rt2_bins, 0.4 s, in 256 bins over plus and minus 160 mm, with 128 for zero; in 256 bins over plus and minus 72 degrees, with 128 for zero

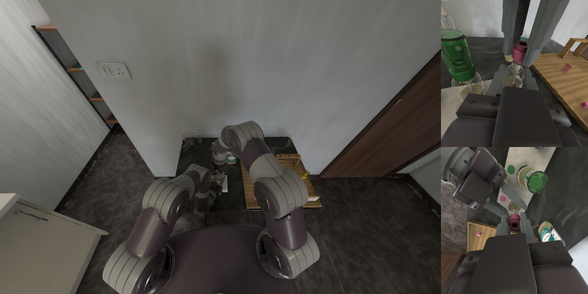R 467 -50 150, 1 0 -100, 90 43 0, 25. L 470 -51 93, 85 -50 -18, -51 -86 0, 39. Base. Head -6 49. Camera 21 -8 888, 66 -7 -75, -10 -100 0

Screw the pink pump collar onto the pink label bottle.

0 128 128 124 128 128 128 214 128 128 128 128 128 128 178 128 128 128 128 128
